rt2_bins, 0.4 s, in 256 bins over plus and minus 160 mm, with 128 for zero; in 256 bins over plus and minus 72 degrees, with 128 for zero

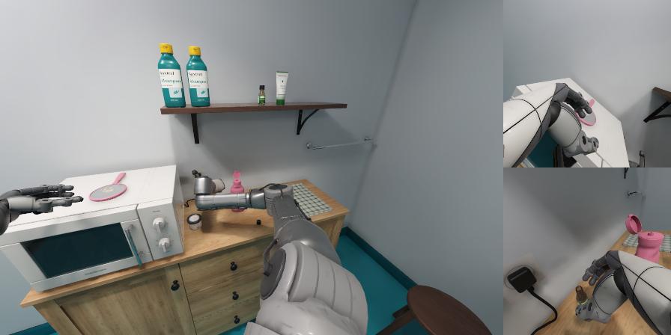R 650 -739 918, 63 -30 -72, -42 -91 1, 47, tips 13 19 134, 26 83 135, 7 83 135, -11 43 71. L 695 -227 1173, -8 -95 -31, -100 9 0, 48, tips 13 -19 134, 26 -83 136, 6 -83 135, -11 -44 72. Camera 96 -87 1426, 39 -83 -41, -91 -43 0

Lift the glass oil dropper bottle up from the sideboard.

0 127 109 125 128 126 118 138 128 128 128 128 128 128 128 128 128 128 128 128 128 128 128 128 128 128 138 128 128 128 128 128 128 128 128 128 128 128 128
